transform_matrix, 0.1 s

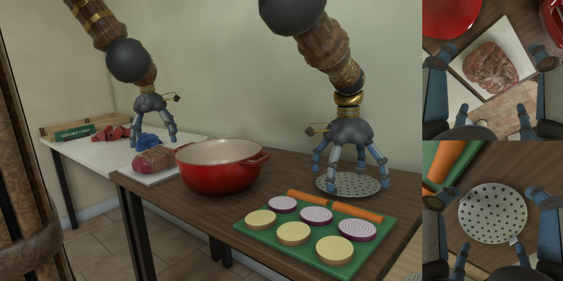R 743 -210 40, -1 0 -100, 100 8 -1, 186, tips 0 -103 179, 103 0 179, 0 103 179, -103 0 179. L 441 437 144, 0 0 -100, 23 -97 0, 195, tips 0 110 179, 110 0 179, 0 -110 179, -110 0 179. Base. Camera -51 -647 416, 56 79 -26, 79 -60 -11
right matrix: -0.083 0.997 -0.010 0.743 0.997 0.083 0.002 -0.210 0.003 -0.010 -1.000 0.040; gripper: 0.186; thumb: 0.000 -0.103 0.179; index: 0.103 0.000 0.179; middle: 0.000 0.103 0.179; ring: -0.103 0.000 0.179
left matrix: 0.974 0.226 -0.002 0.441 0.226 -0.974 0.003 0.437 -0.001 -0.004 -1.000 0.144; gripper: 0.195; thumb: 0.000 0.110 0.179; index: 0.110 0.000 0.179; middle: 0.000 -0.110 0.179; ring: -0.110 0.000 0.179
base: 0.000 0.000 0.000

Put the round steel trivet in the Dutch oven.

right matrix: -0.083 0.997 -0.003 0.744 0.997 0.083 0.001 -0.210 0.001 -0.003 -1.000 0.032; thumb: 0.000 -0.102 0.179
left matrix: 0.974 0.226 -0.002 0.441 0.226 -0.974 0.003 0.437 -0.002 -0.004 -1.000 0.144
